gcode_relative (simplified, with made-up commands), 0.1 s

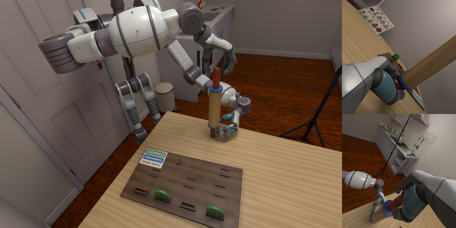R 702 128 406, -1 1 -100, 36 93 0, 46, tips 21 24 153, 34 91 154, 9 91 154. L 701 137 69, -37 -92 -11, -93 37 0, 23, tips 22 -36 153, 30 -80 155, 6 -80 155. Base. Camera 1195 -381 773, -68 36 -64, 55 83 -11

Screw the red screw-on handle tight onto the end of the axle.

T1 G91 G1 X0.7 Y-0.3 Z0.0 A0.1 B0.2 C8.0 S44.0
T1 M100 (thumb) -0.1 2.2 0.0
T1 M100 (index) 0.0 -1.1 0.0
T1 M100 (middle) 0.0 -1.8 0.0
T2 G91 G1 X0.0 Y0.0 Z0.0 A0.0 B0.0 C0.0 S8.3
